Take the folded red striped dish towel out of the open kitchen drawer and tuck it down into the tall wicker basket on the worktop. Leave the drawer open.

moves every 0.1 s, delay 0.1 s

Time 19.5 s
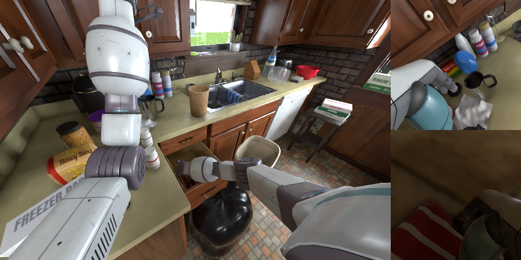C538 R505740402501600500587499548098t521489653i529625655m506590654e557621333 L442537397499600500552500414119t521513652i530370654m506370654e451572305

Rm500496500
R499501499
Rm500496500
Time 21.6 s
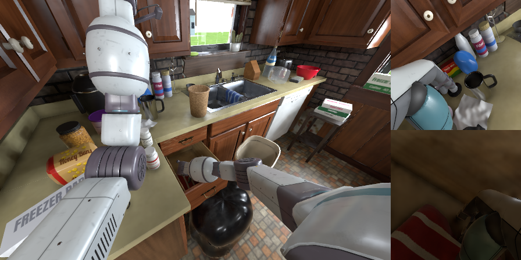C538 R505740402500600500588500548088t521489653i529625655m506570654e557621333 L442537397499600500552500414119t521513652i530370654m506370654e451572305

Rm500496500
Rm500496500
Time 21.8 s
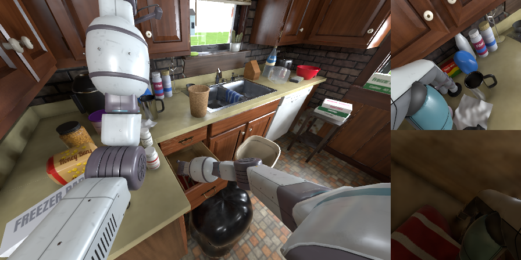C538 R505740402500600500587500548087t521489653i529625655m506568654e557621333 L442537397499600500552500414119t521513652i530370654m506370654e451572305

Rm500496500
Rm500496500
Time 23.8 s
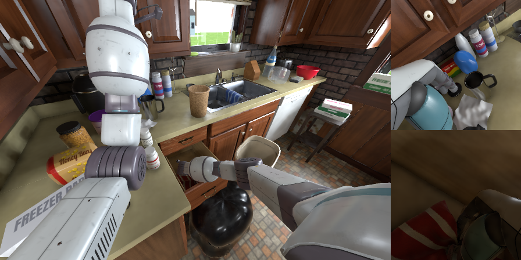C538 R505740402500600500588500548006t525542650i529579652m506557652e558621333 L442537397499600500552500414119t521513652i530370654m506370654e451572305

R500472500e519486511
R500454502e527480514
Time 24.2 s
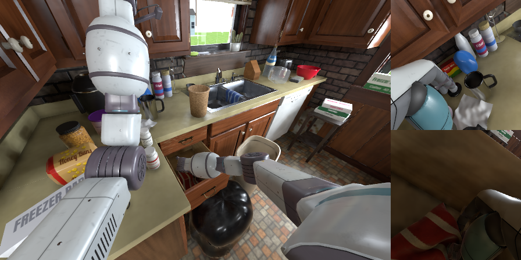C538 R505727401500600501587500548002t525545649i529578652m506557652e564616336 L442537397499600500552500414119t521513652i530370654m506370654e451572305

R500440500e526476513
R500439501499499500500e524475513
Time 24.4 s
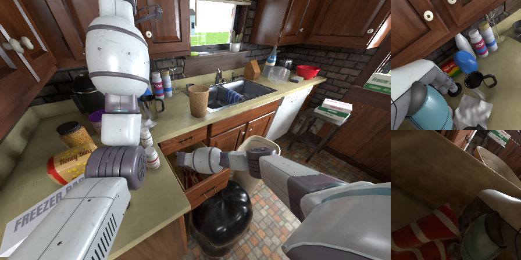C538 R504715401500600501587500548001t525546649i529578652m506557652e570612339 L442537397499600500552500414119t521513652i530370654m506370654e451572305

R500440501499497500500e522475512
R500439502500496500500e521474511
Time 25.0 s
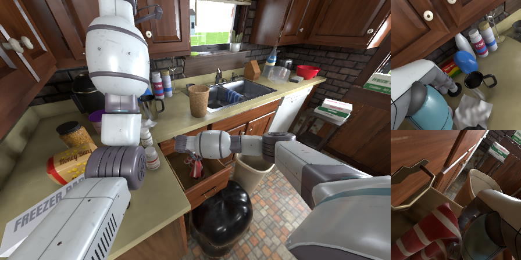C538 R505678402500600502582498557001t525546649i529578652m506557652e584596346 L442537397499600500552500414119t521513652i530370654m506370654e451572305

R500439502501489499500e519472506
R500440502501488499500e519471506
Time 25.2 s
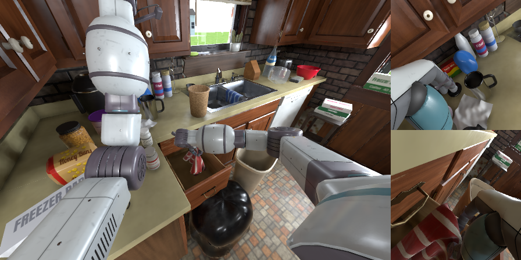C538 R505666402501600503578497563001t525546649i529578652m506557652e588591347 L442537397499600500552500414119t521513652i530370654m506370654e451572305

R500441501501487500500e519472505
R500441502501486500500e521472503
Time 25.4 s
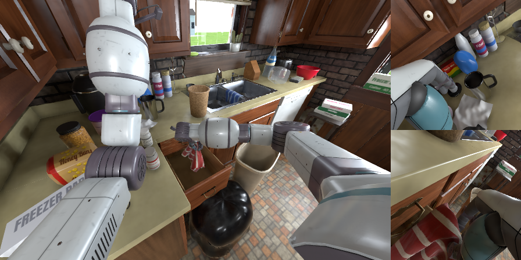C538 R505656403501600504574497568001t525546649i529577652m506557652e592585348 L442537397499600500552500414119t521513652i530370654m506370654e451572305

R501440502502485499500e520471502
R501441502502484499500e519471501
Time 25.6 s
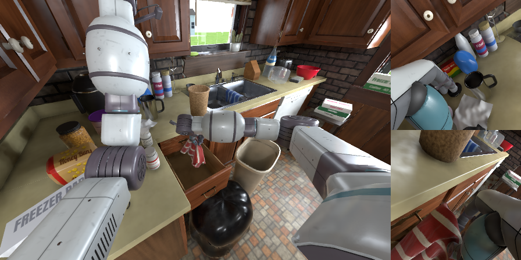C538 R505641403500600506564496576001t525546649i529577652m506557652e596579349 L442537397499600500552500414119t521513652i530370654m506370654e451572305

R500441502502484499500e519472500
R500441502502484500500e519473499
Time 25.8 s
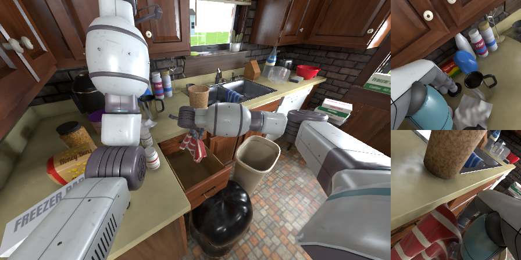C538 R505629404500600507555494583001t525546649i529577652m506557652e600573349 L442537397499600500552500414119t521513652i530370654m506370654e451572305

R501441502502484500500e520474497
R501441503502484500500e518474497
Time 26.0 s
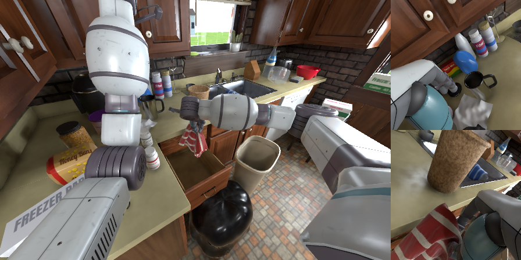C538 R505617404500600509545492589000t526546649i529577652m506557652e604567349 L442537397500600500552500414119t521513652i530370654m506370654e451572305

R500440503502484499500e518476496
R500442502502483499500e515476496
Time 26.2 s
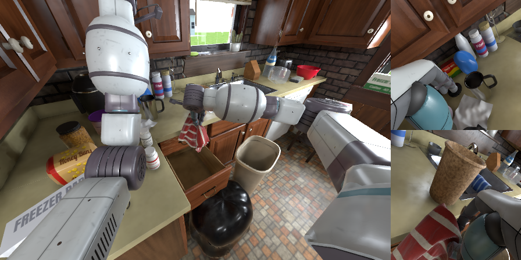C538 R505604405499599510535491593000t526546649i529577652m506557652e608562348 L442537397499600500552500414119t521513652i530370654m506370654e451572305

R501441502502483500500e517476494
R501441502502484500500e514478495
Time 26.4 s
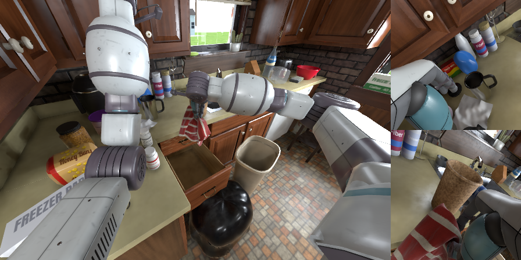C538 R505592405498599512523489597000t526547649i529577652m506557652e611557348 L442537397499600500552500414119t521513652i530370654m506370654e451572305

R501441503503484500500e512480495
R500441504503483499500e510481496
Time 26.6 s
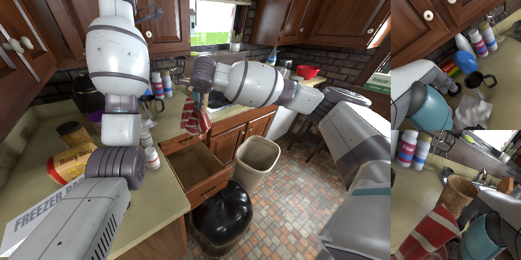C538 R505580406497599513511487599000t526547649i529577652m506557652e614552347 L442537397499600500552500414119t521513652i530370654m506370654e451572305

R501442506503483499500e509482496
R501442509502484500500e507483497
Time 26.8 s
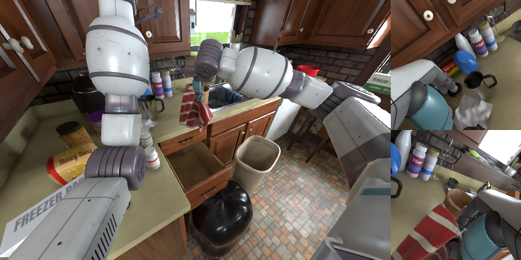C538 R505568407496599515499485599000t526547649i529577652m506557652e616548346 L442537397499600500552500414119t521513652i530370654m506370654e451572305

R501443512503484500500
R501450518503486499500
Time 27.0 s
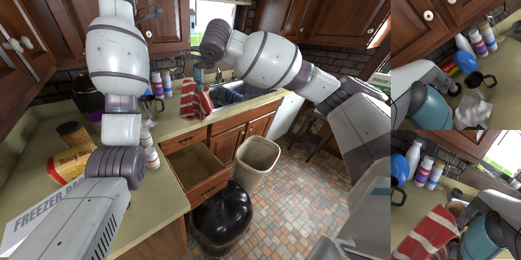C538 R505556409495599516488484598000t526547649i529577652m506557652e617545345 L442537397499600500552500414119t521513652i530370654m506370654e451572305

R500459523504488499500
R499472523503492499500
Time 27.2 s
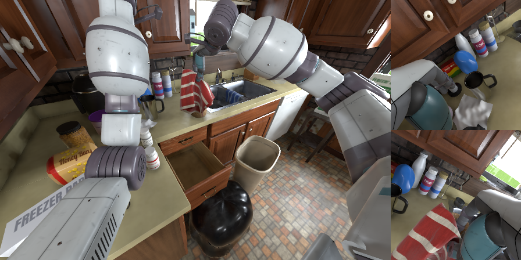C538 R505546413494598517478482596000t526547649i529577652m506557652e616542346 L442537397499600500552500414119t521513652i530370654m506370654e451572305

R500482519502495499500
R501491511502497500500
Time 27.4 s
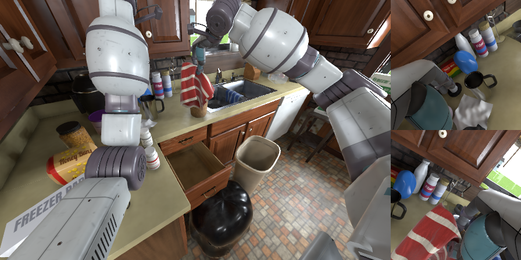C538 R505541418494598519472480594000t526547649i529577652m506557652e615541347 L442537397499600500552500414119t521513652i530370654m506370654e451572305

hold
hold
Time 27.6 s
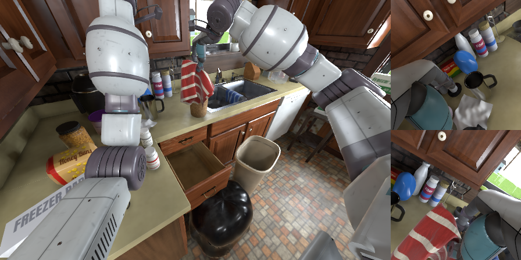C538 R505539420494598520471479593000t526547649i529577652m506557652e614540347 L442537397499600500552500414119t521513652i530370654m506370654e451572305

hold
hold
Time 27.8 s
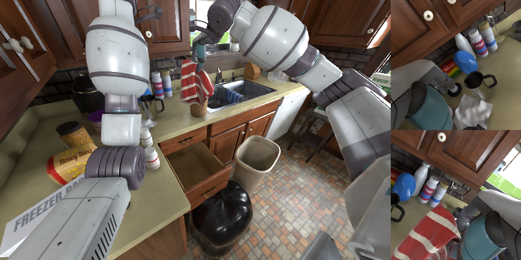C538 R505539420494598520471479593000t526547649i529577652m506557652e614540347 L442537397499600500552500414119t521513652i530370654m506370654e451572305

hold
hold
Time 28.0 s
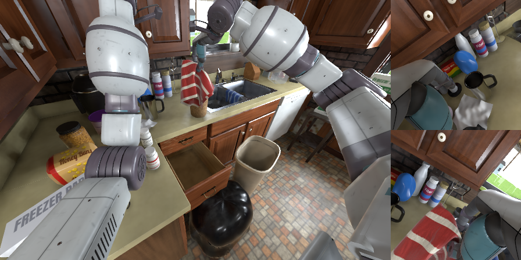C538 R505539420494598520471479593000t526547649i529577652m506557652e615540347 L442537397499600500552500414119t521513652i530370654m506370654e451572305

hold
hold
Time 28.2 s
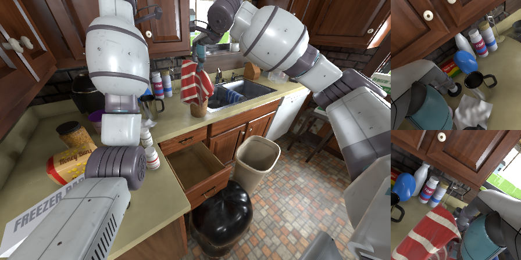C538 R505539420494598520471479593000t526547649i529577652m506557652e615540347 L442537397499600500552500414119t521513652i530370654m506370654e451572305

hold
hold
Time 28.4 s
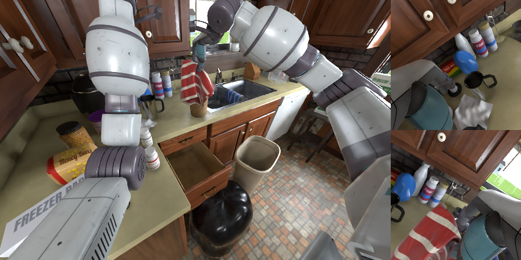C538 R505539420494598520471479593000t526547649i529577652m506557652e615541347 L442537397499600500552500414119t521513652i530370654m506370654e451572305

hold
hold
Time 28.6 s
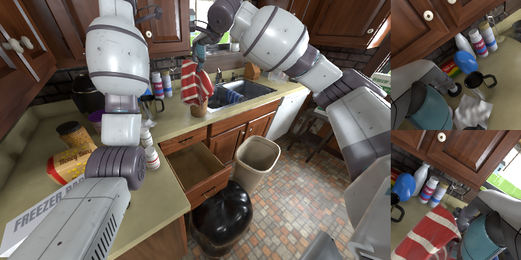C538 R505539420494598520471479593000t526547649i529577652m506557652e615540347 L442537397499600500552500414119t521513652i530370654m506370654e451572305

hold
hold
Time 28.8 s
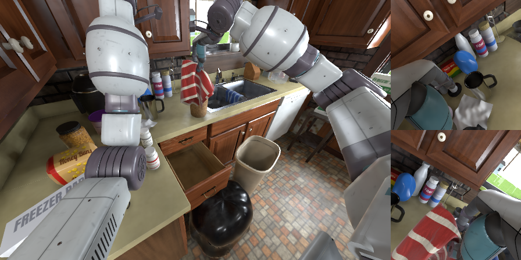C538 R505539420494598520471479593000t526547649i529577652m506557652e615540347 L442537397499600500552500414119t521513652i530370654m506370654e451572305

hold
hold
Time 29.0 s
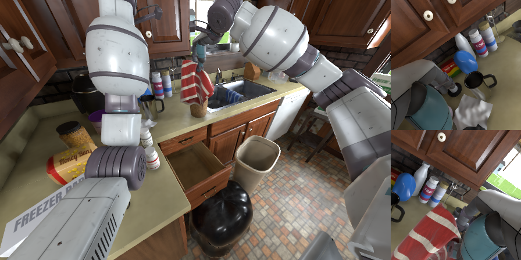C538 R505539420494598520471479593000t526547649i529577652m506557652e615540347 L442537397499600500552500414119t521513652i530370654m506370654e451572305

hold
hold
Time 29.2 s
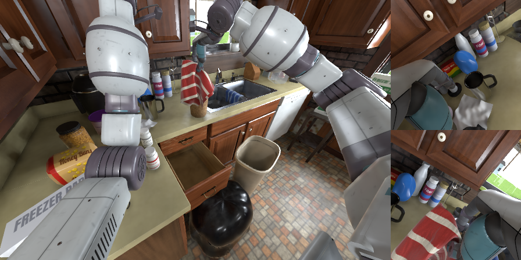C538 R505539420494598520471479593000t526547649i529577652m506557652e615540347 L442537397499600500552500414119t521513652i530370654m506370654e451572305

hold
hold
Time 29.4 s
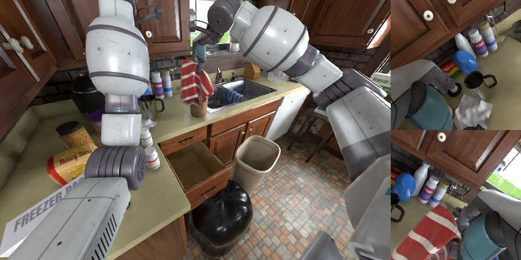C538 R505539420494598520471479593000t526547649i529577652m506557652e615540347 L442537397499600500552500414119t521513652i530370654m506370654e451572305

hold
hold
